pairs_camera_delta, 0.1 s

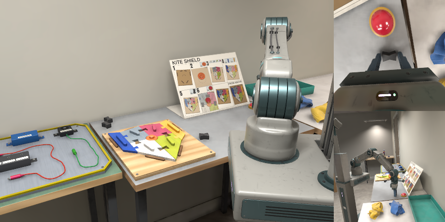R 491 -9 1495, 1 93 37, 97 -9 21, 49. Base. Camera 569, -1 -93 -37

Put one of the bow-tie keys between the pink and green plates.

position x=+0 y=+0 z=+0 grip=-49 | base forward=+0 left=+0 turn_left=+0.0
